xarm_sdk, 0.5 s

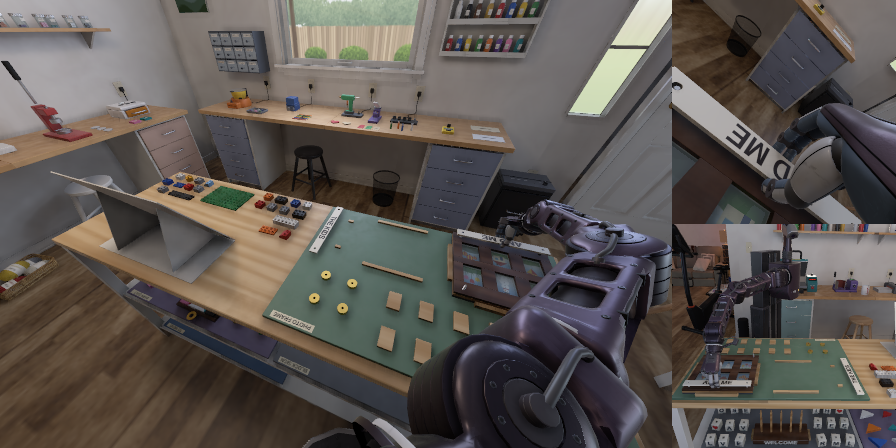R 173 -782 58, 0 0 -100, 50 -87 0, 24, tips 12 20 104, 20 56 105, 5 56 105, -8 35 47, -18 35 43. Base. Camera 115 -58 564, 59 -48 -65, -63 -77 0
arm.set_servo_cartesian([173.2, -782.3, 58.1, 179.9, -0.1, 29.9])
arm.set_gripper_position(249)
arm.move_thumb(12.0, 20.2, 104.3)
arm.move_index(20.4, 56.5, 105.2)
arm.move_middle(5.3, 56.4, 105.4)
arm.move_ring(-8.1, 35.1, 47.0)
arm.move_little(-18.5, 35.3, 42.7)
base.move(0.0, 0.0, 0.0)

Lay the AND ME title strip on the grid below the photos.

arm.set_servo_cartesian([173.3, -781.8, 48.9, 180.0, -0.1, 29.9])
arm.set_gripper_position(95)
arm.move_thumb(12.6, 32.1, 101.4)
arm.move_index(19.7, 51.2, 104.0)
arm.move_middle(5.5, 50.1, 103.3)
arm.move_ring(-8.2, 34.7, 47.2)
arm.move_little(-18.3, 35.3, 42.6)
